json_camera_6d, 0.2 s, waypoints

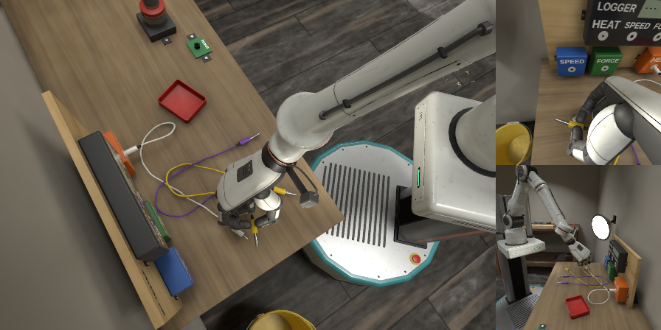R 12 134 695, 19 65 73, -98 14 13, 0, tips 25 51 154, 26 78 156, 9 64 89, -14 61 80, -31 59 72. Base. Camera 745, 9 -33 -94
{"arm": {"position": [0.012, 0.134, 0.695], "rotation": [0.024, 0.744, -0.668, -0.982, 0.144, 0.126], "gripper": 0.000, "thumb": [0.025, 0.051, 0.154], "index": [0.026, 0.078, 0.156], "middle": [0.009, 0.064, 0.089], "ring": [-0.014, 0.061, 0.080], "little": [-0.031, 0.059, 0.072]}, "base": [0.000, 0.000, 0.000]}

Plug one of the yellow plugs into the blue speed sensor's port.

{"arm": {"position": [0.002, 0.139, 0.693], "rotation": [-0.124, 0.733, -0.669, -0.985, -0.007, 0.175], "gripper": 0.000, "thumb": [0.027, 0.067, 0.146], "index": [0.029, 0.065, 0.148], "middle": [0.009, 0.063, 0.090], "ring": [-0.014, 0.060, 0.080], "little": [-0.030, 0.059, 0.073]}, "base": [0.000, 0.000, 0.000]}
